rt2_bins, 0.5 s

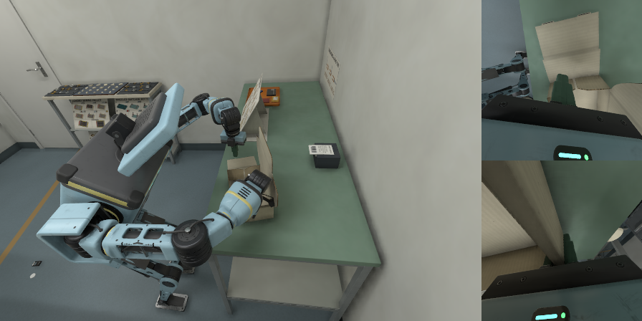R 509 -41 30, -39 -10 -92, 21 -98 2, 9. L 466 272 117, 0 0 -100, 98 -20 0, 0. Base. Camera 622 -586 802, -12 76 -64, 99 8 -8

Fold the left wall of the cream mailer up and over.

0 128 128 128 128 128 128 241 124 170 121 129 129 57 255 128 128 128
